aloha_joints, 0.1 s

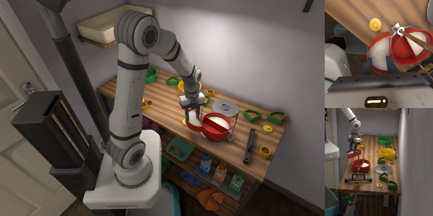R joints -47 15 128 -13 45 -44, 334 245 128, 4 -20 -98, 98 20 0, 41. Torso joints 433. Base. Camera 236 -379 810, -5 72 -70, 100 0 -7
[-0.828, 0.263, 2.234, -0.234, 0.782, -0.770, 0.37, 0.433, 0.000, 0.000, 0.000]

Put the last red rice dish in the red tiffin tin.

[-0.734, 0.282, 2.202, -0.318, 0.727, -1.092, 0.40, 0.433, 0.000, 0.000, 0.000]
